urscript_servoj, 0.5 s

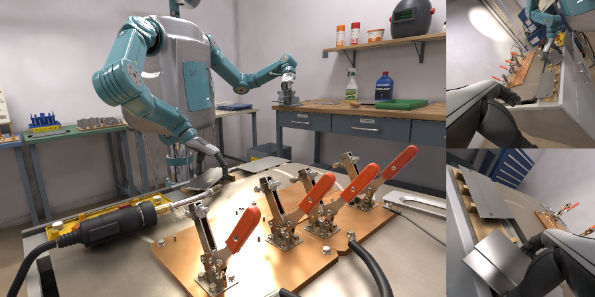R joints 48 56 -116 131 -18 -78 110, 266 -217 808, 5 0 -100, 100 -2 5, 82, tips 16 -2 125, 21 95 126, 4 95 125. L joints 24 49 -7 102 93 -86 -55, 424 285 1007, 4 -17 -98, -24 96 -18, 96, tips 15 12 123, 21 -106 124, 4 -106 125. Torso joints 373. Base. Camera 670 -1003 1119, -40 88 -24, 92 40 -6
servoj([0.8401, 0.9820, -2.0300, 2.2832, -0.3188, -1.3584, 1.9195]) # right
rq_move(38) # right
set_thumb([0.016, -0.002, 0.125]) # right
set_index([0.021, 0.095, 0.126]) # right
set_middle([0.004, 0.095, 0.125]) # right
servoj([0.4225, 0.8479, -0.1160, 1.7793, 1.6281, -1.5032, -0.9596]) # left
rq_move(0) # left
set_thumb([0.015, 0.012, 0.123]) # left
set_index([0.021, -0.106, 0.124]) # left
set_middle([0.004, -0.106, 0.125]) # left
set_torso([0.373])
set_base([0.000, 0.000, 0.0000])

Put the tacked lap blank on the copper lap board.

servoj([0.7804, 0.9088, -1.9127, 2.2598, -0.1687, -1.6124, 2.1301]) # right
rq_move(78) # right
set_thumb([0.015, 0.007, 0.126]) # right
set_index([0.021, 0.091, 0.127]) # right
set_middle([0.005, 0.092, 0.125]) # right
servoj([0.4223, 0.8491, -0.1145, 1.7827, 1.6291, -1.5036, -0.9569]) # left
